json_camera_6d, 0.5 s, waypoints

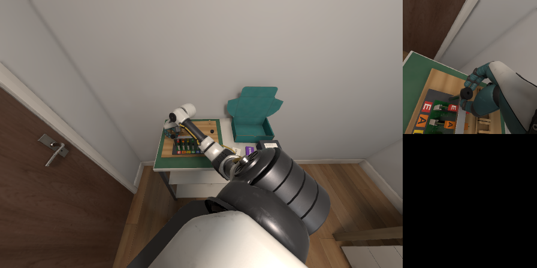R -174 10 818, 1 64 77, -98 -16 15, 26, tips 15 26 125, 23 67 125, 7 67 125, -10 41 64, -21 39 59. Base. Head -47 49. Camera 753, 0 -65 -76
{"arm": {"position": [-0.174, 0.010, 0.818], "rotation": [-0.213, 0.750, -0.627, -0.977, -0.156, 0.145], "gripper": 0.026, "thumb": [0.015, 0.026, 0.125], "index": [0.023, 0.067, 0.125], "middle": [0.007, 0.067, 0.125], "ring": [-0.010, 0.041, 0.064], "little": [-0.021, 0.039, 0.059]}, "base": [0.000, 0.000, 0.000], "head": [-0.827, 0.862]}

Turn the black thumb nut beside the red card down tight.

{"arm": {"position": [-0.175, 0.010, 0.819], "rotation": [0.622, 0.594, -0.510, -0.783, 0.473, -0.404], "gripper": 0.026, "thumb": [0.015, 0.026, 0.125], "index": [0.023, 0.067, 0.125], "middle": [0.007, 0.067, 0.125], "ring": [-0.010, 0.040, 0.066], "little": [-0.021, 0.040, 0.059]}, "base": [0.000, 0.000, 0.000], "head": [-0.827, 0.861]}
